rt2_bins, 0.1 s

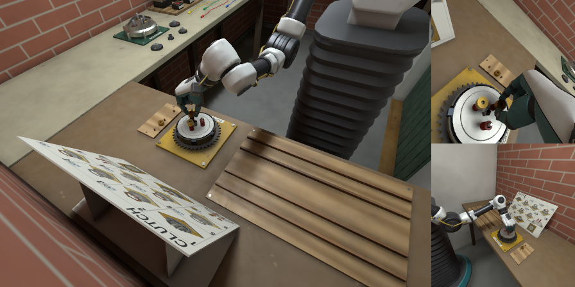R 518 -387 86, 1 0 -100, 12 -99 0, 6, tips 14 32 124, 16 62 125, 7 45 63, -10 43 56, -22 42 51. Base. Camera 917 -18 558, -53 -38 -76, -52 85 -6

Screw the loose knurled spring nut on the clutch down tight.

0 128 128 128 128 128 119 242 127 125 129 128 131 129 128 128 128 128 128 128 128 128 128 128 128 128
